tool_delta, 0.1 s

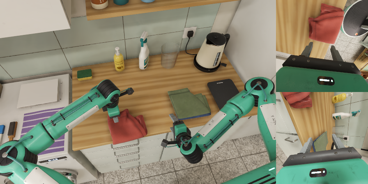R 154 858 399, -22 50 84, -12 -87 48, 70. L -127 808 425, -1 100 5, 28 5 -96, 64. Base. Camera 1871, -1 83 56, 100 2 0

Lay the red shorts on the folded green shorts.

R510495499500500500500 L496515507506500500506 B500500500
